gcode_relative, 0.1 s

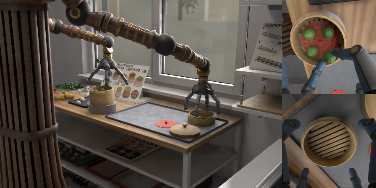R 682 -667 83, 0 0 -100, -6 100 0, 185, tips 0 -102 179, 103 0 179, 0 103 179, -103 0 179. L 580 -16 192, -2 4 -100, 86 52 1, 29, tips 0 24 179, 135 0 166, 0 -24 179, -136 0 166. Base. Camera -1127 -1369 670, 82 52 -25, 53 -85 0

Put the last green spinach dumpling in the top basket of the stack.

T1 G91 G1 X0.0 Y0.4 Z-6.6 A0.0 B0.0 C0.0 S185.2
T2 G91 G1 X0.4 Y-0.4 Z-5.8 A0.0 B0.0 C0.0 S14.5
